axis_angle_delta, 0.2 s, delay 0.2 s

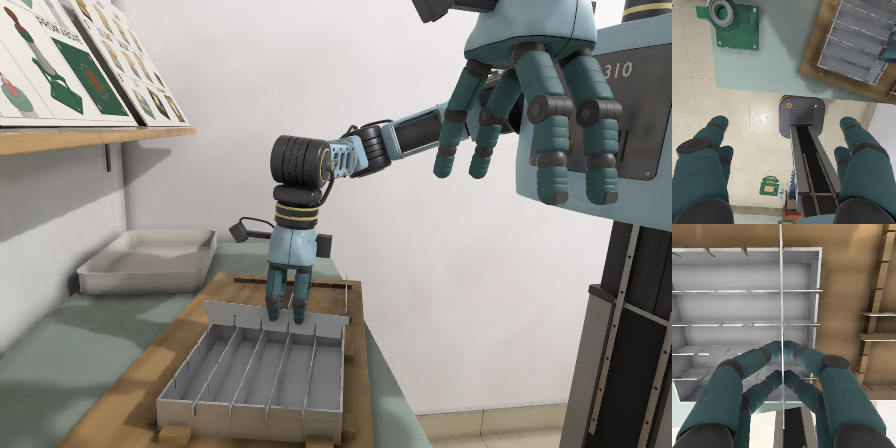R 483 -115 90, 6 -2 -100, -28 -96 0, 0, tips 19 -7 130, 19 4 130, -19 4 130, -19 -7 130. L 359 169 329, 0 0 -100, 0 -100 0, 112, tips 19 66 131, 19 -66 131, -19 -66 131, -19 66 131. Base. Camera 567 438 354, -26 -94 -22, -97 25 5

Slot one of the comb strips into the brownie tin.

right position: 0.0 0.0 -1.3; rotation: 0.42 -0.72 0.56 0.1; thumb: 0.0 2.0 -1.1; index: 0.0 -3.0 -2.2; middle: 0.0 -2.9 -2.0; ring: 0.0 2.9 -2.0
left position: 0.0 0.0 0.0
base: 0.0 0.0 0.0
